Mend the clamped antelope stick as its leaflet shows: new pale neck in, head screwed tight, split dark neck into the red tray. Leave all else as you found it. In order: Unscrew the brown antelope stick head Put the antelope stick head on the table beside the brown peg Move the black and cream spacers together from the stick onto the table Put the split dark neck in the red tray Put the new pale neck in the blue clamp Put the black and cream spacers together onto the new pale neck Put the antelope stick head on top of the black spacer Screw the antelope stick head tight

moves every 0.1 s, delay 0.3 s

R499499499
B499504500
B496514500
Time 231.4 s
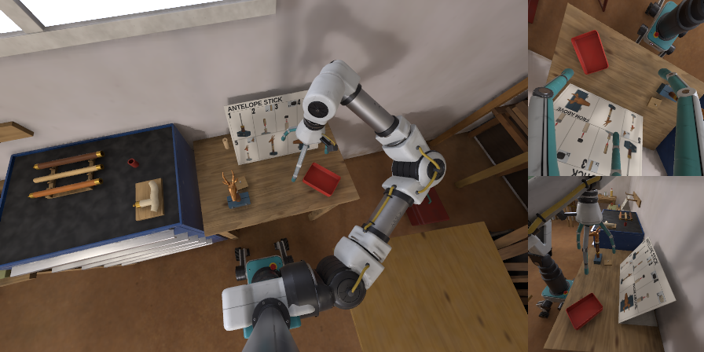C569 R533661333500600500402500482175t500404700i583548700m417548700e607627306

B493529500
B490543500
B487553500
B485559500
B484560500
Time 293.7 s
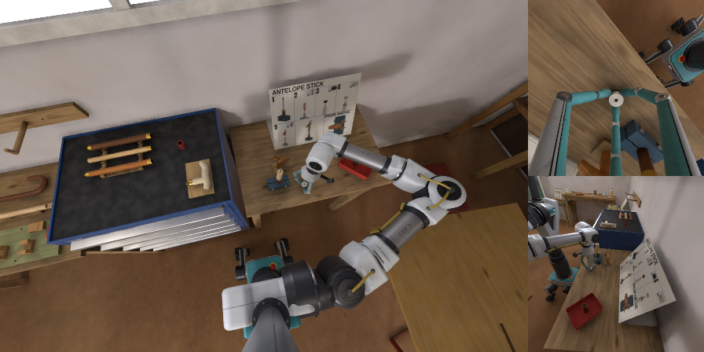C569 R546724327500600500414500449022t500482698i515508699m485508699e626640290

R499493499
R499485499500499500500
R498471499500494500500e502491496
R497458499500489500500e500487497
R493446499500484500500e497482500
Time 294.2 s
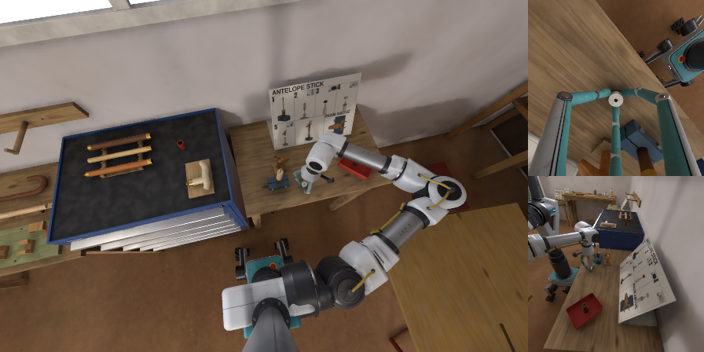C569 R546722327500600500414500449022t500482699i515508699m485508699e626640290

R488440499500481500500e493480503
R481438500500480500500
R475439500500479499500
R467443501500479499500
R461447501500479499500
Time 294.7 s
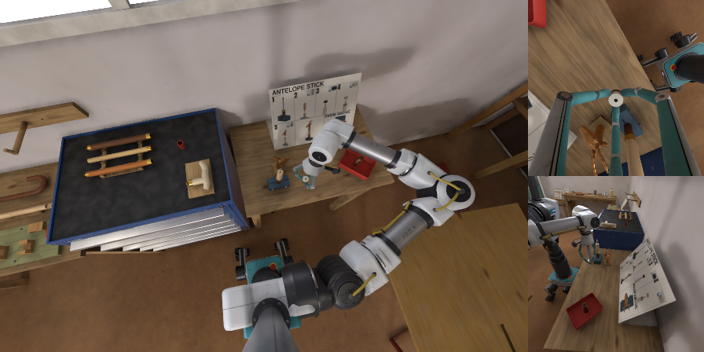C569 R543701327499600500427500431022t500482699i515508699m485508699e624632290

R456453501500480500500e465471523
R453458501500480500500
R455467500500483500500
R460477500500485500500
R472490500500490500500
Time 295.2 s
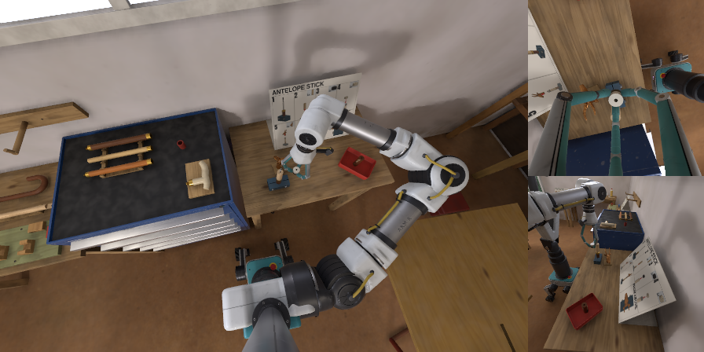C569 R525677328500600500455500411022t500482699i515508699m485508699e610619301

R484500500500493501500
R493504499
hold
hold
hold
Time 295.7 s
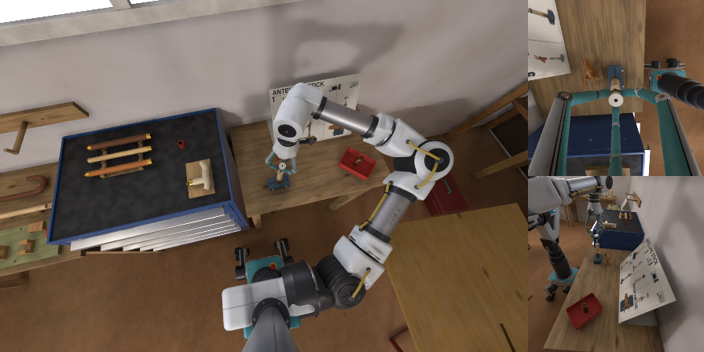C569 R516674328500600500466500406022t500482699i515508699m485508699e601615306

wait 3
R499501499
R500503500
R500504500
R500504499
R499503498
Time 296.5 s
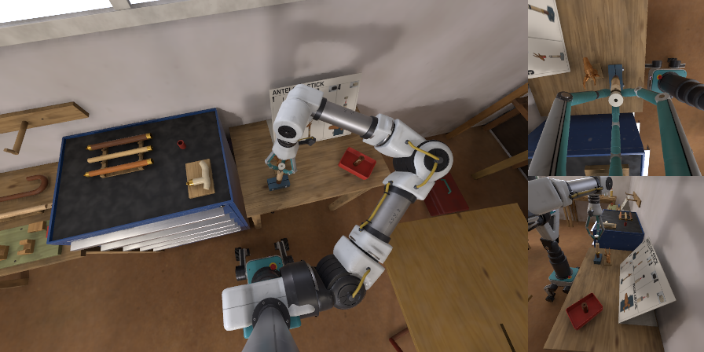C569 R516675328500600500466500406022t500482699i515508699m485508699e601616306

R499502498
R499501499i493495498m509497497
R499500499
hold
hold
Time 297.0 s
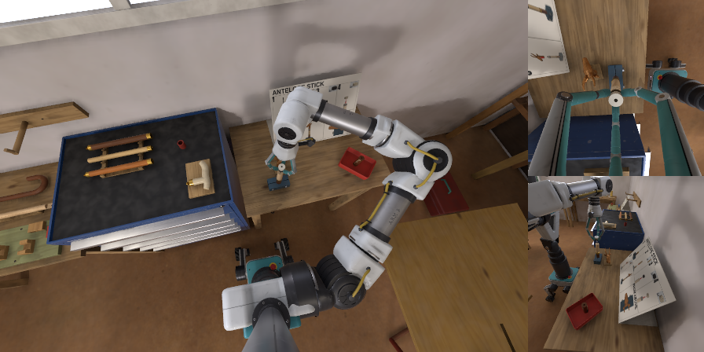C569 R516677328500600500466500406022t500482699i515508699m485508699e601617306

R499501499i491496497m508496497
R499504499
R499507499
R499509499
R499511498
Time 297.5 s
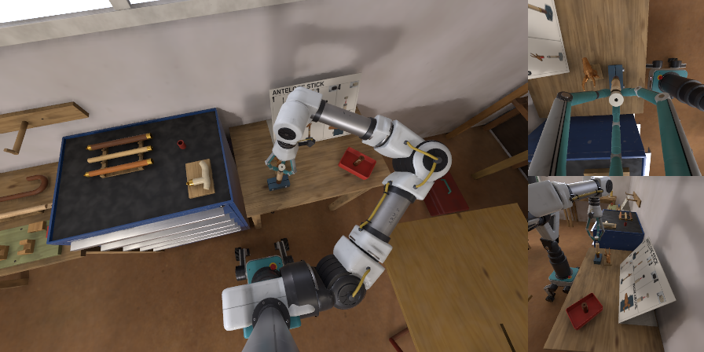C569 R516678328500600500466500406022t500482699i515508699m486508699e601617307

R499512498
R499512498
R499511499
R499507499
hold
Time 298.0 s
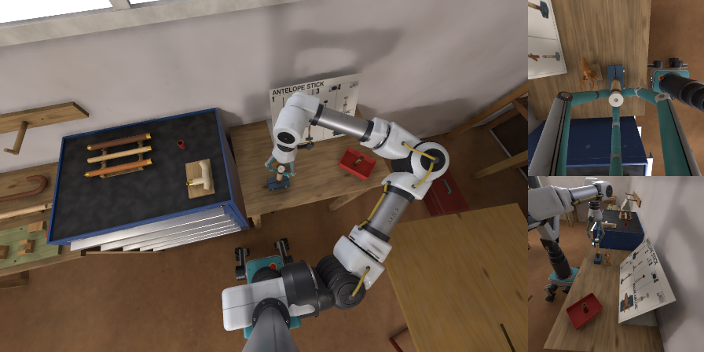C569 R516683328500600500466500406022t500482699i515508699m486508699e602619307

hold
Ri491496497m508495497
hold
Rt500504499i493497498m506496498
Rt500501500i498499500m502499500
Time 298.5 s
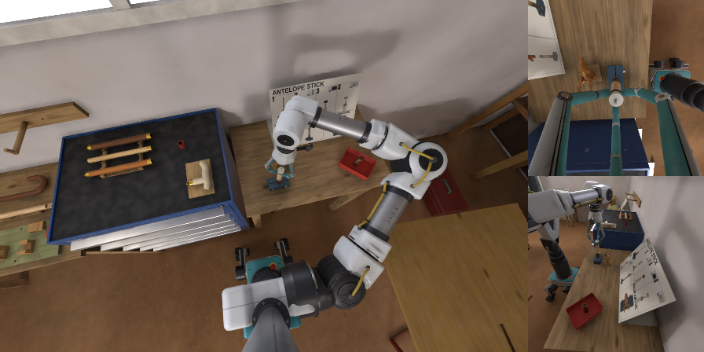C569 R516685328500600500466500406022t500482699i515508699m486508699e602620307

Rt500499500i501500500m500501500
Rt500499500i501500500m499501500
Rt500498500i502501500m499501500
Rt500498500i502501500m498501500
Rt500494500i506503500m494504500
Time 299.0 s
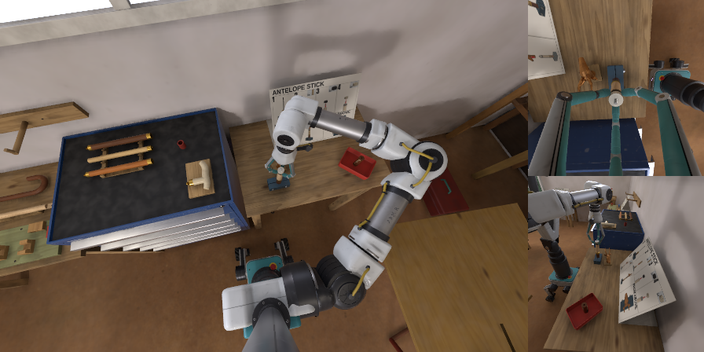C569 R516685328500600500466500406025t500480699i516509700m484509699e602620307

Rt500489500i510506500m489507500
Ri509506500
hold
Rm498501500
Rt500499501
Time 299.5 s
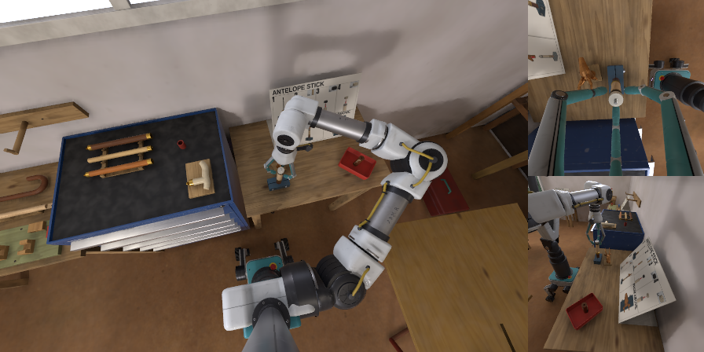C569 R516685328500600500466500406047t500469699i526515700m474515700e602620307

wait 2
R500497499
R500494499
R499488499
R499479499
R499471500500498499500e499488496
R500472510500492499500
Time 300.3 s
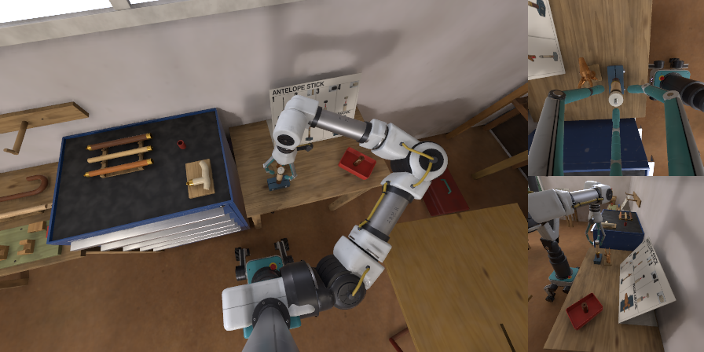C569 R516683328500600500466500406052t500467700i528516700m472516700e602620307

R501479522500485500500
R502494533500480500500
R503508539500478500500
R502518539500477500500
R502523536501478500500
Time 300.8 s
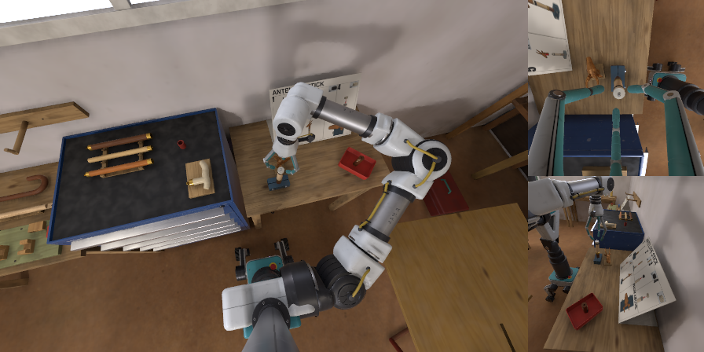C569 R516674333500600500477500403052t500467700i528516700m472516700e600617308

R502524528501480500500
R502523520501484500500
R500519511501488500500
R499513505501493500500
R499506501501496500500
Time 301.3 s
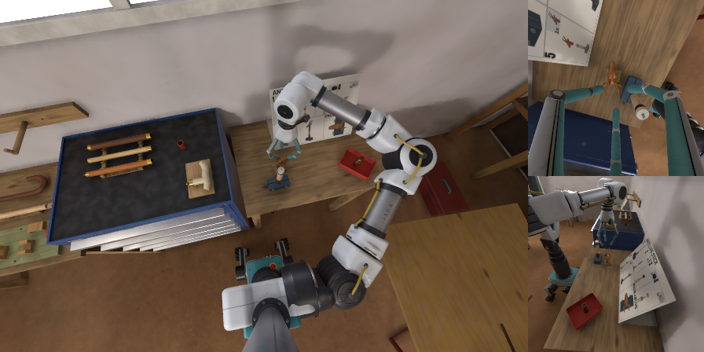C569 R518684349500600499511499401052t500467700i528516700m472516700e597623312

hold
hold
hold
hold
hold
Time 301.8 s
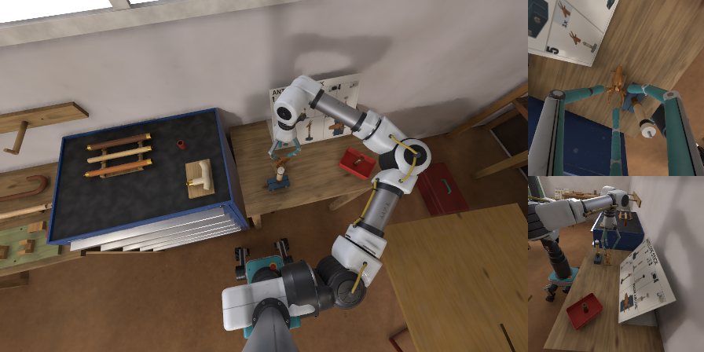C569 R518687351500600500518500402052t500467700i528516700m472516700e597625312

hold
R499502498500503500500e501498499
R499505497500506500500e503500498
R498510496500510500500
R498515495500513500500
R498527496500511500500
R498538498
R498547499
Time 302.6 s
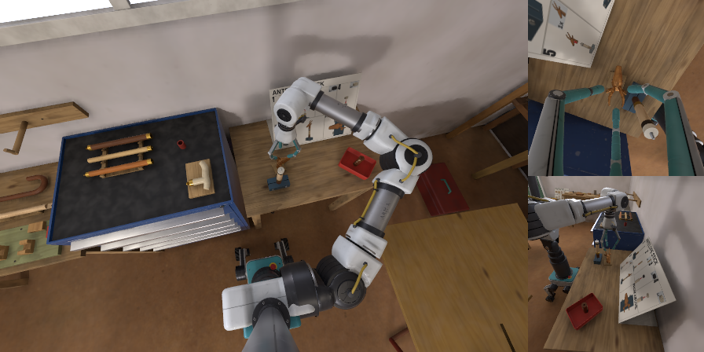C569 R518690351500600500510500401052t500467700i528516700m472516700e597625312

R498550499
R498549499
R499543499e501517503
R499532499
R499521498
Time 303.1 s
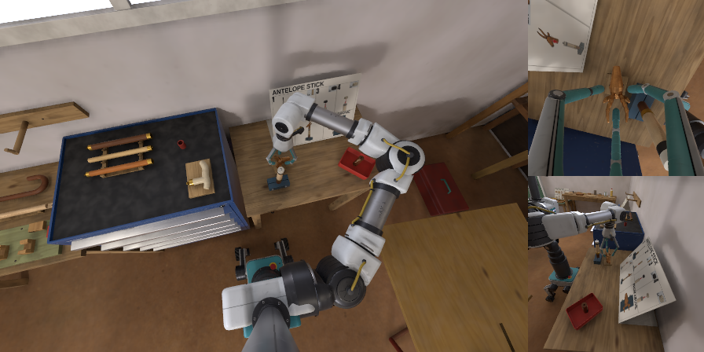C569 R517710350500600500503500400052t500467700i528516700m472516700e598634314

R499510498
hold
hold
R499499499
hold
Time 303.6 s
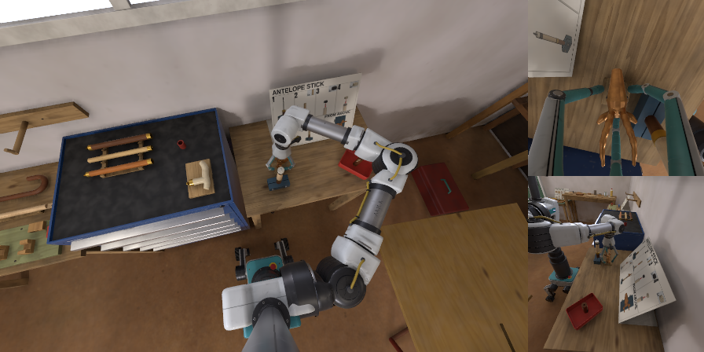C569 R517720350500600500503500400052t500467700i528516700m472516700e598637315

Rt500504500i497498500m502498500
Rt500506500i496497500m504497500
Rt500506500i495497500m504497500
Rt500506500i495497500m505498500
Rt500506500i495497500m505498500
Rt500506500i495497500m505498500
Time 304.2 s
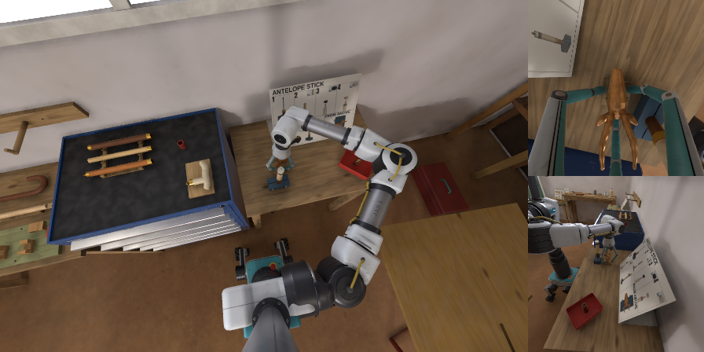C569 R517720350500600500503500400042t500473700i524514700m476513700e598637315

Rt500506500i495497500m504497500
Rt500506500i495497500m504497500
Rt500506500i495497500m504497500
Rt500501500i499500500m504498500
Rt500503499i498499499m501499500
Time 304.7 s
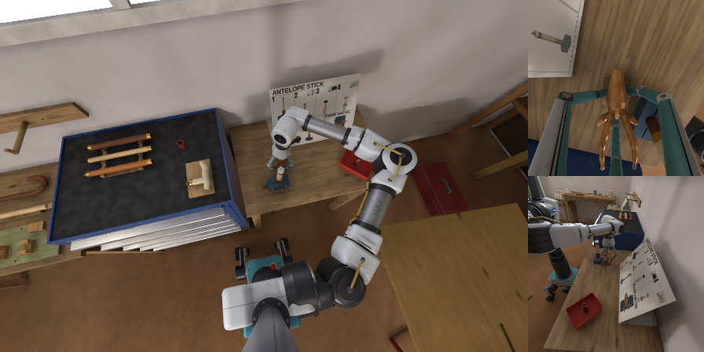C569 R517720350500600500503500400025t500482700i516509700m483510699e598637315

Rt500510496i489493495m510495496
Rt500517494i480488492m518490493
Ri482489493
Rt500514495
Ri482488493
hold
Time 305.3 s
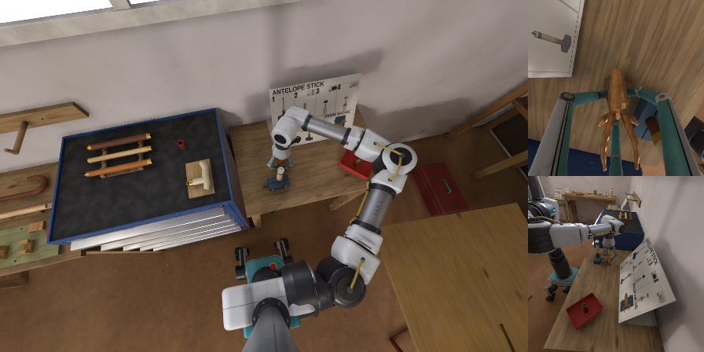C569 R517720350500600500503500400020t500485699i515509699m485508699e598637315

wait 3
R500498499
hold
hold
R499494499
R499489499
R499482499
R499476499
R499467496500505499500t500515495i479486491m519490492
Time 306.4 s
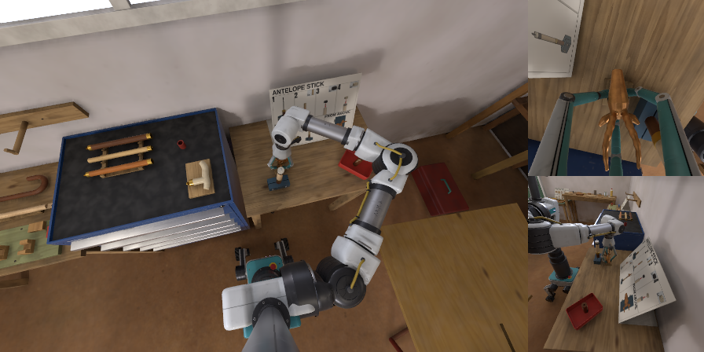C569 R517719350500600500503500400020t500485699i515509699m486508699e598637314

R499458493500511499500t500517494i477485490m522489491
R498450487500516500500t500519494i474484489m524487490
R498445480500519500500m523487490
R498442474500521500500e504473490
R498442471500521499500i474485489
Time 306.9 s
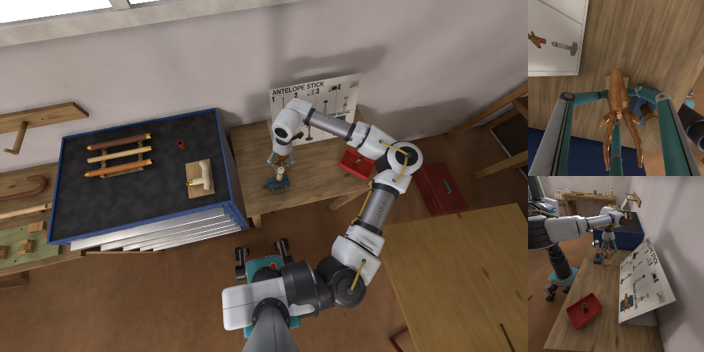C569 R517703348500600500490500401020t500485699i516509699m487509699e599631313

R498445468500521499500
R498449468499520500500
R498457469499518500500
R498466473499515500500
R498481479500510499500
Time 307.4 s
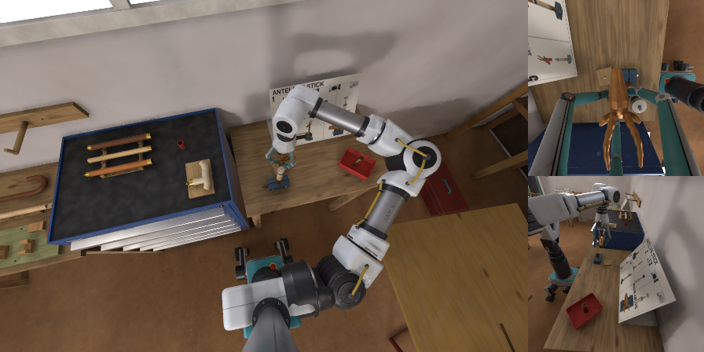C569 R516679335500600500460500408019t500486699i516509700m487509699e600619308

R498494487500507500500
hold
R499501497499502500500
hold
hold
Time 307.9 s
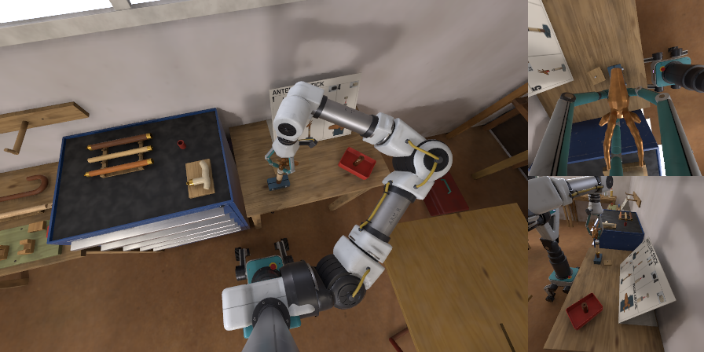C569 R516674329500600500448500414020t500486699i516509700m487509699e601616306

hold
R499501499
R499503500
R499505500
R499504500
R499503499
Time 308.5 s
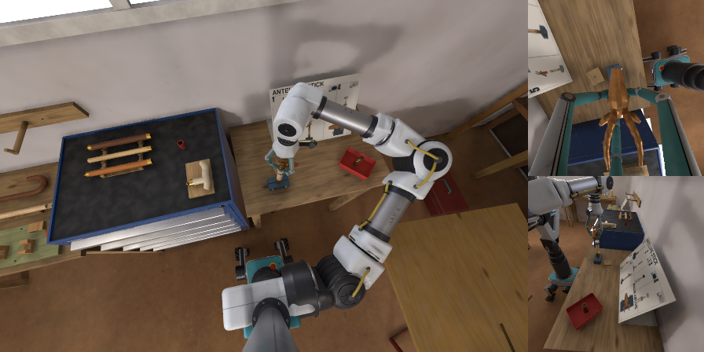C569 R516675329500600500448500415020t500486699i516509700m487509699e601616307

hold
R499500499
hold
hold
hold
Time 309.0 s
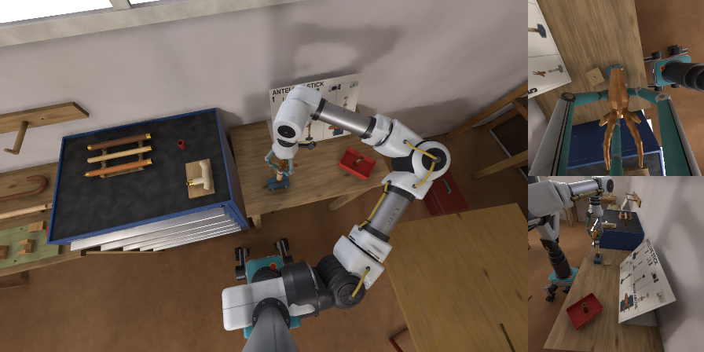C569 R516677329500600500448500415020t500486699i516509700m487509699e601617307

R499500499
R499501499
R499502498t501518493i474484488
R499502498500503500500t501517493
R499501499500522500500t501517494e502495496
R500501499500543500500
R500499499501558500500
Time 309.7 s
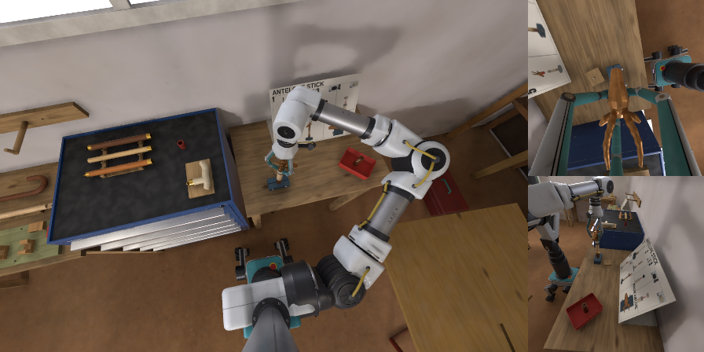C569 R516678329500600500447500415019t500486699i516509699m487509699e601617307

R500499499501560500500t501517494i473486489
R499497499500543500500
R499496499500523500500
R499495499t501517494m522486490
Rt501518494m521486490
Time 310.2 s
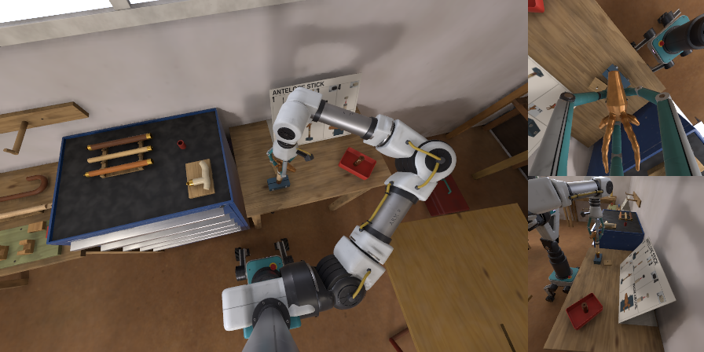C569 R516678329500600500406500465019t500486699i516509699m487509699e601613305

Rt501517494
Rt501517494i472486488
Rt501517494
R499497499t501513496i479490492m516490493
Rt500504499i493496498m506497498
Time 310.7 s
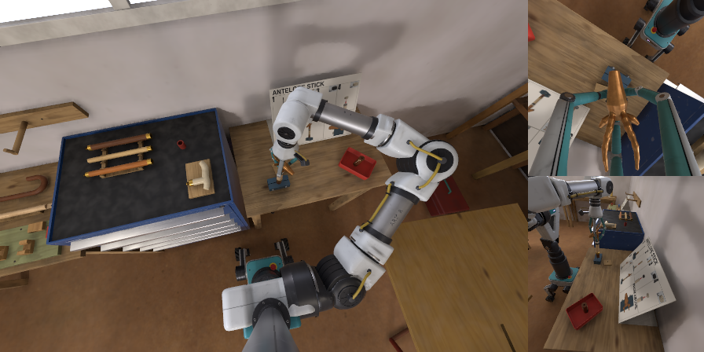C569 R516677329500600500403500476019t500486699i516509699m487508699e601613304

Rt500499500i501500500m500501500
R499498499t500499500m499501500
Rt500498500i501501500m498501500
Rt500498500i501501500m498501500
Rt500494500i504503500m495503500
Rt500489500i508505499m490505500
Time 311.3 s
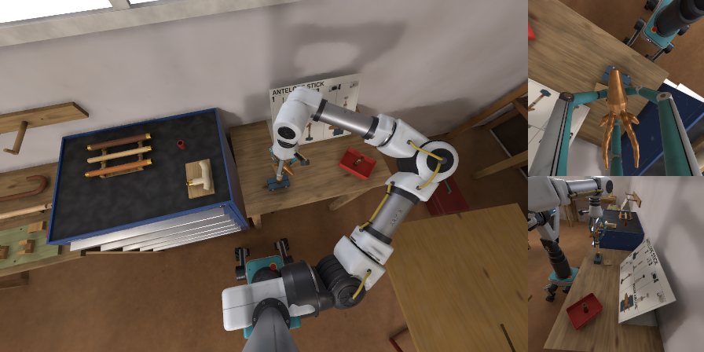C569 R516677329500600500403500476025t500483699i519510700m485510699e601613305

Rt500484500i512507499m486507500
Rt500483500i514508500m485508500
Rt500483500i515509500m485509500
Rt500483500i515509500m485509500
Rt500483500i515509500m484509500
Rt500485500i513508500m486508500
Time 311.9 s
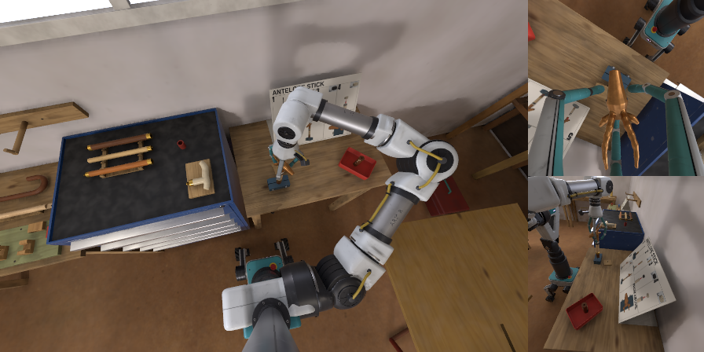C569 R516677329500600500403500476063t500462699i534519699m468519699e601613305

Ri507504500
Ri503502500
hold
hold
R499498499
